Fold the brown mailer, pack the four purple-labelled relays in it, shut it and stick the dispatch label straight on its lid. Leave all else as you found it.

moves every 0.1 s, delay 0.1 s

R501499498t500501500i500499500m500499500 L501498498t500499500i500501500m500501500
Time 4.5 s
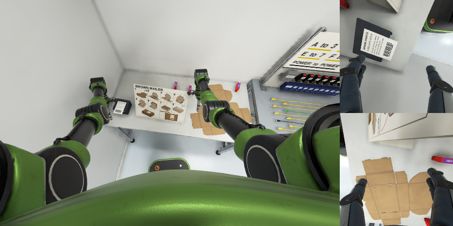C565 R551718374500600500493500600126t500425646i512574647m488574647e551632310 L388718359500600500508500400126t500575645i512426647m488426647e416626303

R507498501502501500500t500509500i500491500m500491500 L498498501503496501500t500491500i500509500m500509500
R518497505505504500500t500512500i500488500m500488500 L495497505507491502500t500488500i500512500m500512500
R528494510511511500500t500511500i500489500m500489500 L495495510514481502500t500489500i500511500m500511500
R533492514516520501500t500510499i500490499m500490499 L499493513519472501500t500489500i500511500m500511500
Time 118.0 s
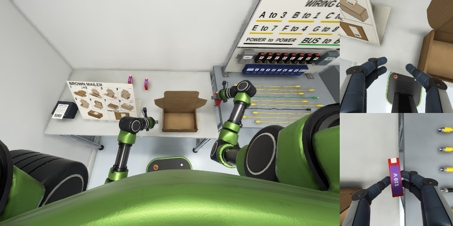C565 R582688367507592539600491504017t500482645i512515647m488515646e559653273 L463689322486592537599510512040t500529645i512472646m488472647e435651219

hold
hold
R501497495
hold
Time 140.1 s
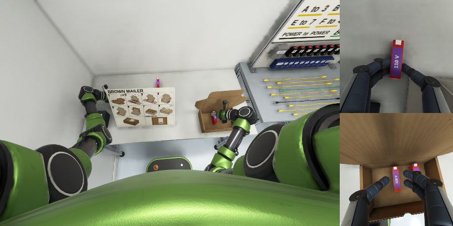C565 R579694338506587549600492503034t500474646i512525647m488525647e545654240 L391713378498593537600500506017t500516644i512483646m488483646e417641283

R458462493492503504500 L492450486501496498500
R447454494491504503500 L486446471501492497500
R440451497492503503500 L480451456501487496500
R438452504494501503500 L480462442501483497500
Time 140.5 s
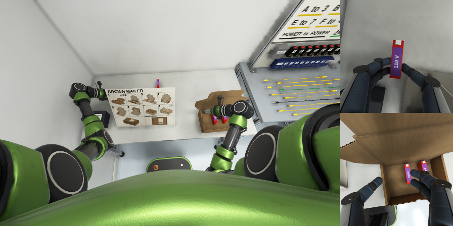C565 R565681336504591541600496500061t500461646i512538647m488538647e546654237 L388697372498593538599498511017t500516644i512483646m488483646e418644278

R438454511497498504500 L482470435501481500500
R441456522499497506500 L487476431500480502500
R446457533501496507500 L490479429499478503500
R455458545501497508500 L492482427498477503500
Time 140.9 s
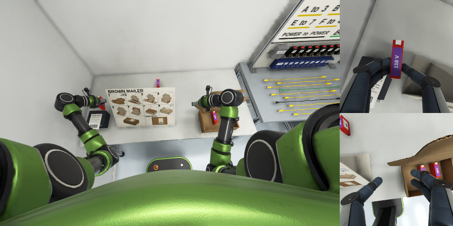C565 R544666341500593537600500501061t500461646i512539647m488539647e551655243 L381687351490592538594497533017t500516644i512483646m488483646e424651262

R464459555499499508500 L493483427498477502500
R474464556498500508500 L493484426498478501500
R481470549497501506500 L494483426499479500500
R488480534497501504500 L495484433499482500500
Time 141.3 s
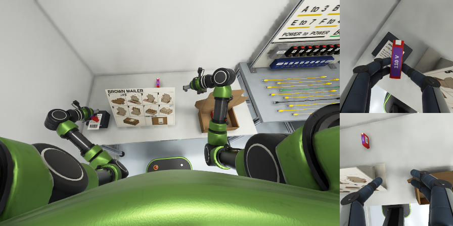C565 R532653359492593536600508502061t500461646i512539647m488539647e552653266 L378681326479592532583500556017t500516644i512483646m488483646e436655246

R494488517 L497486444499486500500
L498490461499490500500
L499495478
hold
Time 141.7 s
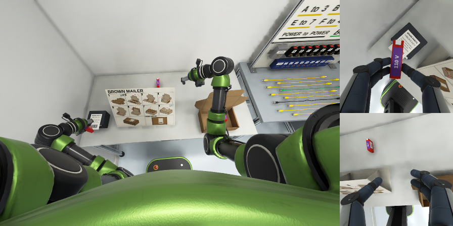C565 R529649365490594534599510501061t500461646i512539647m488539647e552651278 L376677309474593528573500568017t500516644i512483646m488483646e446655238

R501500500
hold
hold
B500499500
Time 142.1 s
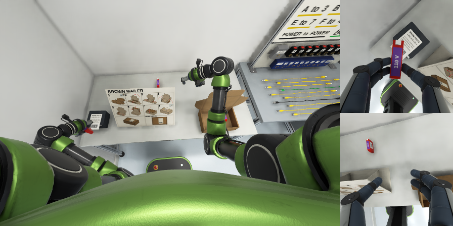C565 R529649365490594534599510501061t500461646i512539647m488539647e552651278 L376677308474593527572500569017t500516644i512483646m488483646e447655238

B505493504
B513482512
B522469520
B528459526
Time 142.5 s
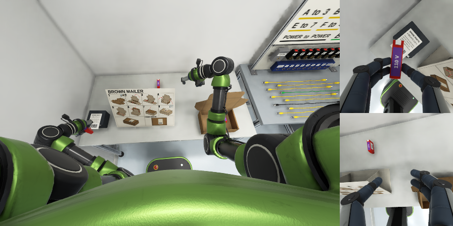C565 R531648366490593534600510501061t500461646i512539647m488539647e555651280 L378677309475593527572499569017t500516644i512483646m488483646e449655240

Lt500487495m500513495 B533453530
B535452532
B533455530
B528462526
